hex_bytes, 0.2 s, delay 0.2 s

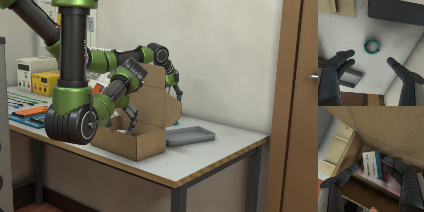R -122 415 1442, 10 88 45, 98 0 -22, 58, tips 0 -38 145, 12 37 147, -12 37 147. L 66 419 1724, 12 99 -9, 59 0 80, 73, tips 0 46 146, 12 -45 147, -12 -45 147. Base. Camera 494, 1 24 97, 100 -3 0

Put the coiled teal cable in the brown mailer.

6CD79D72082E7B97F08A88008008008008008008008008008008008008008008006B6800800800800800800800800800800800800
